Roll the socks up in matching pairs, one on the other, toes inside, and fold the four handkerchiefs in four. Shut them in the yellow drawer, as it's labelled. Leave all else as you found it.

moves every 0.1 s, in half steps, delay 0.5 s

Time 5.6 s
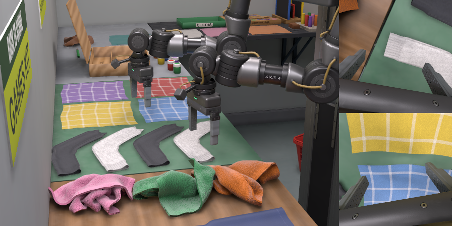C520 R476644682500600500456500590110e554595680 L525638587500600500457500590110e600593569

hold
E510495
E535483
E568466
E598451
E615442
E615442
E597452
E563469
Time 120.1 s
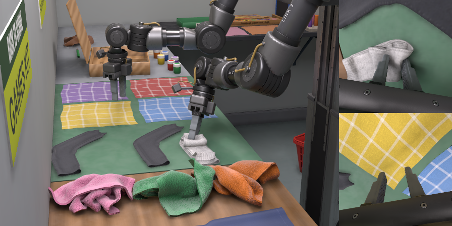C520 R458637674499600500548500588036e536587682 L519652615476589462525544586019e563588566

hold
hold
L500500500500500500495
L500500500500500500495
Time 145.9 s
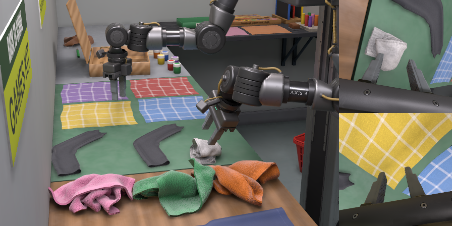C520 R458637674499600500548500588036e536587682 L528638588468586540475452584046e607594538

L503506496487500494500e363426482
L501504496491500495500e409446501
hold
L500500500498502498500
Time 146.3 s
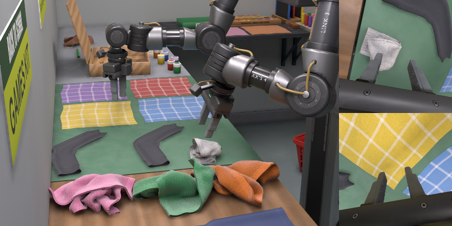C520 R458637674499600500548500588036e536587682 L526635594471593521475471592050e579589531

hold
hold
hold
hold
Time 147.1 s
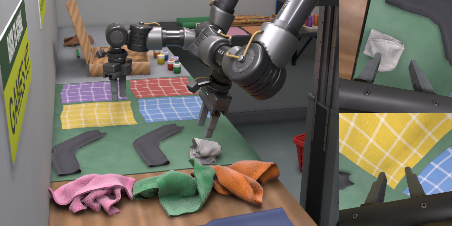C520 R458637674499600500548500588036e536587682 L526636594475596512474482595054e550574525

L443488528505500509500
L424482534504500513500e489498519
L408476537504502515500e489500523
L394468537504502517500e486500526
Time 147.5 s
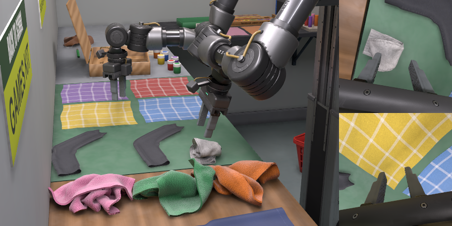C520 R458637674499600500548500588036e536587682 L526636594475596512474482595054e550574526

L378462533503500521500e484498528
L369456528503498523500e484498530
L358450518501496522500e481498534
L354446505499496522500e480496538
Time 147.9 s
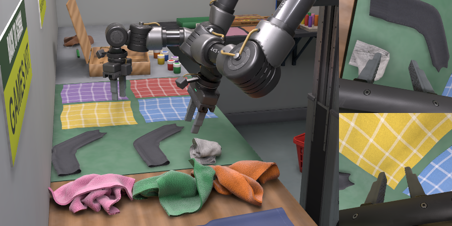C520 R458637674499600500548500588036e536587682 L515634599469594514476478594054e548573528

L356446491495494521500e480494538
L358448476491492519500e480492538
L368452463490490515500e480490540
L380460448486490510500e480490538
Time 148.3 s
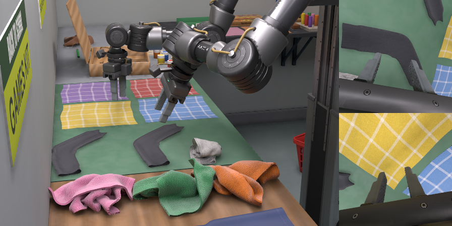C520 R458637674499600500548500588036e536587682 L491627606457589516479473594054e544573535

L396468439485490506500e482490538
L415482433486490502500e485490536
L433492432486490498500e487490534
L451504434485492494500e487490534
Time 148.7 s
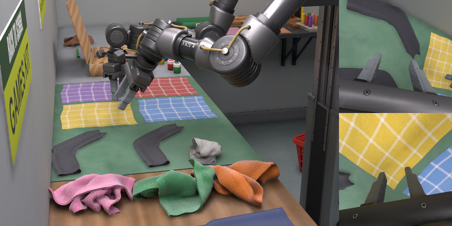C520 R458637674499600500548500588036e536587682 L462617605446583511479473594054e540572543

L467512437486494488500e487490533
L482520445488496486500e490490529
L491524452492498485500e492492527
L499524462492500485500e494492525
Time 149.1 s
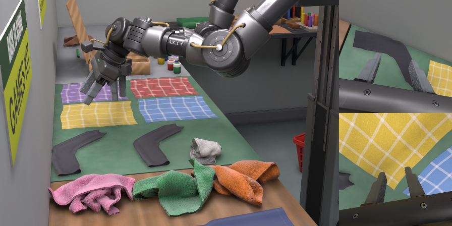C520 R458637674499600500548500588036e536587682 L440610594442582500474481595054e536569552

L506524471494500487500e495494521
L509520477495500489500e496494516
L510516483497500492500e496496512
L507512491497500493500e497496508
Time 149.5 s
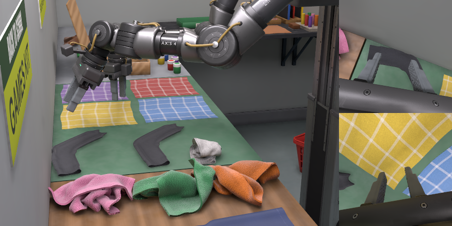C520 R458637674499600500548500588036e536587682 L432613581449585491469492595054e533567558

hold
hold
L500498500
hold
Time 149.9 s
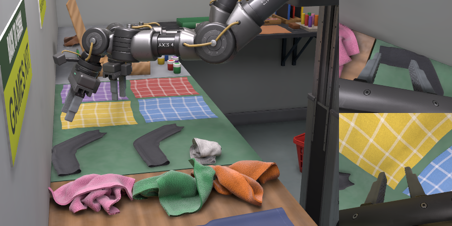C520 R458637674499600500548500588036e536587682 L433617575457589488469498595054e532566563

hold
R497496493 L500500500500500500497
R494492485 L500500500500500500495
R490486470 L498500500
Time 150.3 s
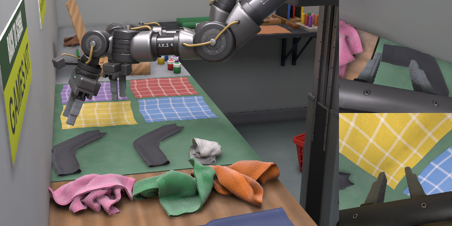C520 R458637674499600500548500588036e536587682 L434619574460591486469500595054e532565564

R484482457500502500500
R478476444 L498500500
R477472436500504500500 L498500500502500500496
R474468430 L496498499
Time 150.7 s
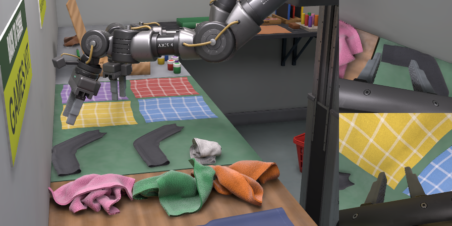C520 R458637674499600500548500588036e536587682 L434619574460591486469500595054e532565564

R472466425500504500500
R470464425 L498500502
R470466425500504500500 L498500502500500500495
R472468427 L496500501
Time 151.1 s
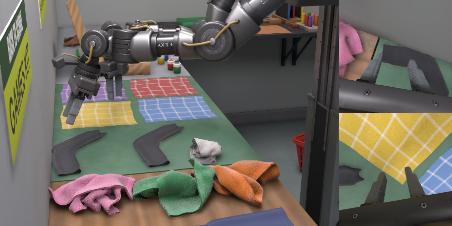C520 R455634666499600500549500587036e532585679 L433619574460591486469500595049e531565564

R475470432500504500500
R478472440 L498500500
R481476451 L498498500500500500496
R487482464
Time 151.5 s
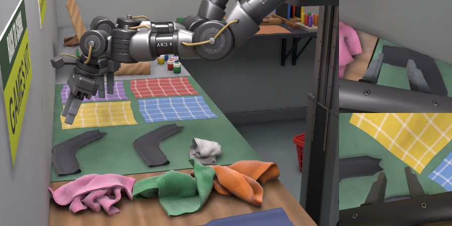C520 R449627651499600500551500586036e524580672 L433619574460591487468499595045e531565564

R491490477
R497496490500502500500
hold
R500498500
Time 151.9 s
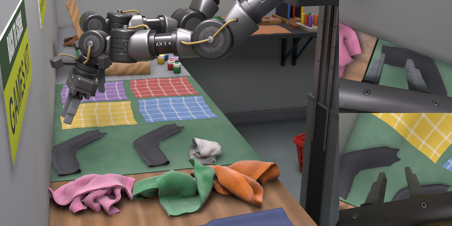C520 R444620636500600500553500585036e516571663 L432619574460591487468499595036e530564564

hold
hold
R500504500 L500504500
R500516500e502516500 L500516500e500514502
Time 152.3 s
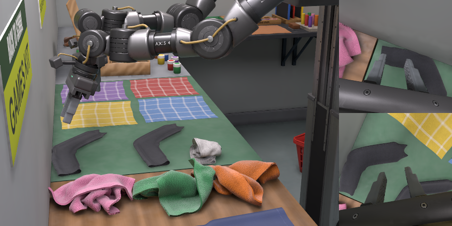C520 R442619631500600501554500584036e514569661 L432619574460591487468499595036e530564564

R500532500e502534500 L500532500e500532502
R500546500e502546500 L500546500e500544500
R500554500e502546500 L500556500e498544502
R500552500e502544500 L500552500e498542502
R500544500e500544500 L500542500e500542500
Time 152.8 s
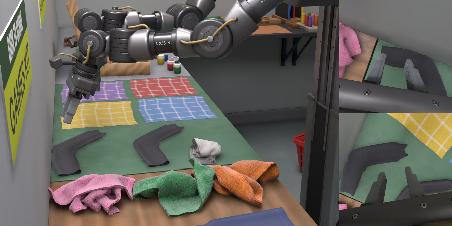C520 R442619631500600500554500584036e514569661 L432619574460591487468499595036e530564564

R500540500e500544500 L500538500e498544500
R502544500e500546500 L502544500e500544500
R500542500e502544500 L502544500e500542500
R500540500e500542500 L500542500e500542500
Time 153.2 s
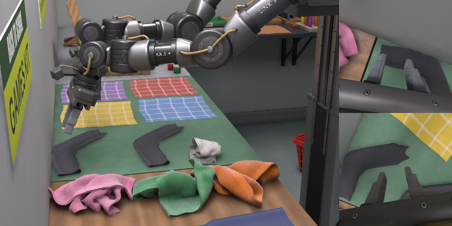C520 R442627631500600500554500584036e514577661 L432628574460591487468499595036e530571565

R500532500e500542500 L500534500e498542498
R500520500e500536500 L500520500e500534498
hold
R500500500
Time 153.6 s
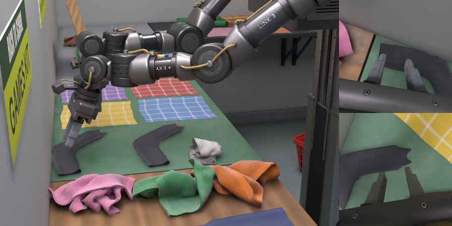C520 R442637631500600500554500584036e514585661 L432637574460591487468499595036e530580565

hold
hold
hold
R498510500 L498508500
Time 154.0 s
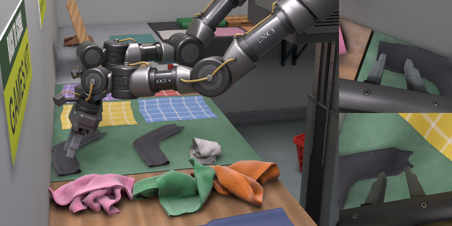C520 R442644631500600500554500584036e514594661 L432644574460591487468499595036e530588565

R498518500498502500500 L494516497
R498528498498504500500 L490524497498502500500
R498536498 L488530496
R496536499500504500500 L490530497500502500500
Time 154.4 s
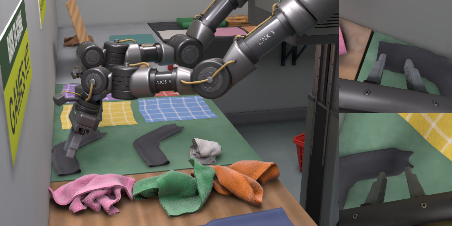C520 R442643631500600500554500584036e514594661 L432644574460591487468499595036e530589565

R496530499 L492526497
R498522500 L496518499500502500500
R500514500 L498512500
R500508500 L500510500
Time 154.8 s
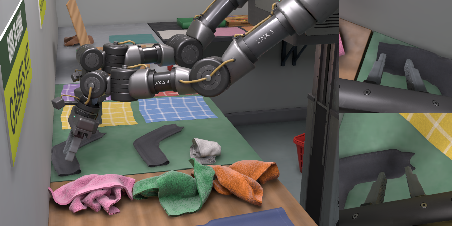C520 R442647631500600500555500583036e514594661 L431647573460591487469500595036e529587565

R500506500 L500506500
R500506500 L500504500
hold
hold
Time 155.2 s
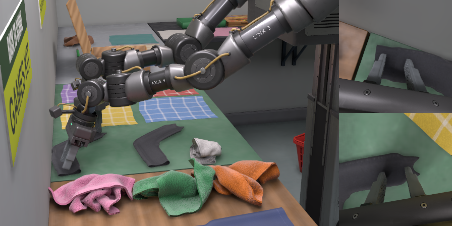C520 R441653631500600500557500582036e513593660 L429652573460591487470500595036e526583567

L500504500
R500504500500500500494 L500504500500500500494
hold
hold
